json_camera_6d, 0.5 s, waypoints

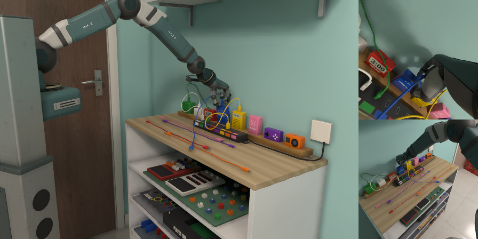R 194 -62 1372, 20 95 25, 82 -30 48, 7, tips 17 32 107, 18 63 109, 7 46 63. Base. Camera 376, 1 -97 -24
{"arm": {"position": [0.194, -0.062, 1.372], "rotation": [-0.534, -0.113, 0.838, 0.822, -0.299, 0.484], "gripper": 0.007, "thumb": [0.017, 0.032, 0.107], "index": [0.018, 0.063, 0.109], "middle": [0.007, 0.046, 0.063]}, "base": [0.000, 0.000, 0.000]}

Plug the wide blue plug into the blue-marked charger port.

{"arm": {"position": [0.196, -0.081, 1.364], "rotation": [-0.535, -0.109, 0.838, 0.822, -0.299, 0.486], "gripper": 0.007, "thumb": [0.017, 0.032, 0.106], "index": [0.018, 0.063, 0.109], "middle": [0.007, 0.046, 0.063]}, "base": [0.000, 0.000, 0.000]}
